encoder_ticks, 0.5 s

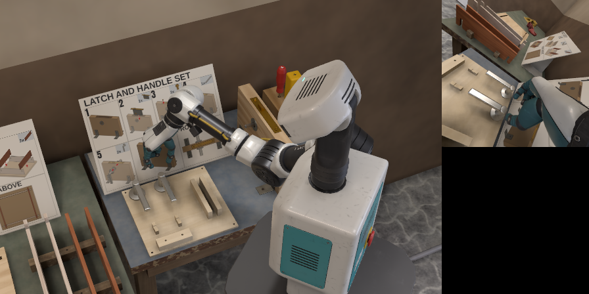R joints 32 20 74 47 -84 -52, 557 -298 109, -1 0 -100, 65 76 0, 23, tips 15 21 125, 15 73 125, 6 43 74, -10 40 66, -22 39 60. Torso joints 401. Base. Camera -186 806 1498, 31 -63 -71, -90 -44 0
2414,2273,2894,2585,1087,1457,23,15,21,125,15,73,125,6,43,74,-10,40,66,-22,39,60,401,0,0,2048

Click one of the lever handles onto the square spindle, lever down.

2409,2271,2884,2584,1099,1448,22,15,21,125,15,73,125,6,44,75,-10,40,67,-21,39,60,401,0,0,2048
